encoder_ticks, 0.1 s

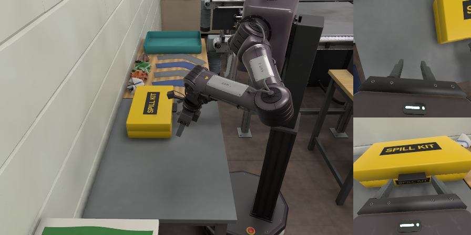R joints 35 24 -115 91 61 -38 45, 421 28 67, 84 34 -42, 37 -93 0, 102. L joints 113 123 -133 144 -67 -35 112, 273 344 191, 31 4 -95, 13 -99 0, 47. Torso joints 851. Base. Camera -89 1172 905, 34 -74 -59, -91 -41 -2
2442,2322,743,3083,2739,1615,2562,102,3332,3452,530,3687,1286,1651,3321,47,851,0,0,2048

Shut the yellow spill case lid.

2447,2353,740,3156,2756,1587,2518,102,3332,3452,530,3687,1286,1651,3322,47,851,0,0,2048
